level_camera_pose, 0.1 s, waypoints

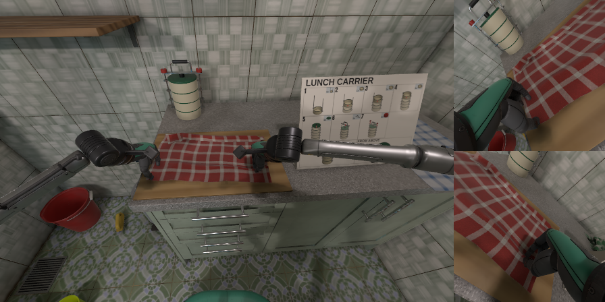R 100 429 365, -1 100 0, -15 0 99, 0, tips 16 40 123, 16 55 124, 7 45 63, -10 43 56, -22 42 51. L -245 429 361, 2 100 2, -8 2 -100, 27, tips 14 -16 124, 15 -73 125, 6 -44 74, -10 -40 66, -22 -39 59. Base. Head 0 40. Camera 1363, 0 69 72, 100 0 0
R525607341499600500485500599000t500500500i500500500m500500500r500500500l500500500 L439607340502600502492502400027t500500500i500500500m500500500r500500500l500500500 B500500500 E500500

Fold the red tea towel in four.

R525608341499600500485500599000t501512496i502488495 L439608341502600502493503400009t501494500i500508500m500500499r500501500 E495500
